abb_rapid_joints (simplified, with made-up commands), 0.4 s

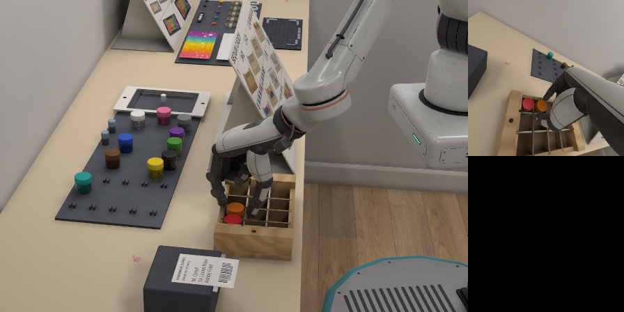R joints -41 34 98 -68 60 98, 611 307 61, 4 -1 -100, 80 -60 4, 23, tips 21 35 177, 22 98 178, 9 62 102, -14 57 93, -31 55 83. Torso joints 523. Base. Camera 801 1549 859, -13 -86 -49, -99 13 2
MoveAbsJ [-41.5,34.1,98.3,-68.4,59.7,98.1], v10, fine, tool0;
g_MoveTo 23.4;
Set_thumb [21.1,35.1,177.0];
Set_index [21.8,98.0,178.1];
Set_middle [9.2,61.7,101.9];
Set_ring [-14.2,56.6,93.0];
Set_little [-30.7,55.1,83.5];
Set_torso [523.5];
Set_base [0.0,0.0,0.0];

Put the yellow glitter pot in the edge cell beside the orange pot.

MoveAbsJ [-40.7,30.9,98.1,-67.1,61.8,93.6], v100, fine, tool0;
g_MoveTo 23.8;
Set_thumb [21.2,34.9,177.0];
Set_index [21.7,98.4,178.0];
Set_middle [8.3,61.5,105.8];
Set_ring [-14.2,56.6,93.3];
Set_little [-30.3,55.0,84.2];
Set_base [0.0,-0.2,0.0];
